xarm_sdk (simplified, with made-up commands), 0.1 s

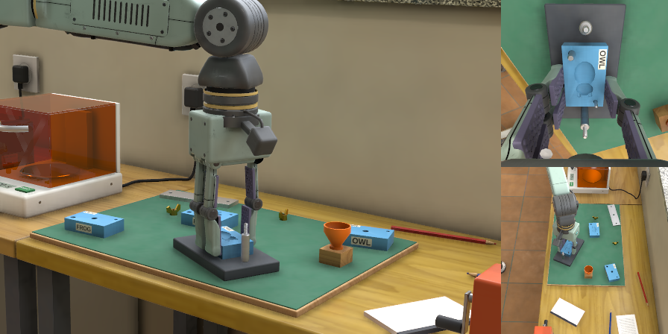R 673 -40 46, 1 0 -100, 98 -19 1, 41. Camera 52 -766 346, 65 72 -22, 75 -66 3
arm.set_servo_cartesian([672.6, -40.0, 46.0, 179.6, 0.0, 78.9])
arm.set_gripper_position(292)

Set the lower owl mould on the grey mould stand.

arm.set_servo_cartesian([672.5, -40.1, 45.0, 179.6, -0.1, 78.9])
arm.set_gripper_position(393)
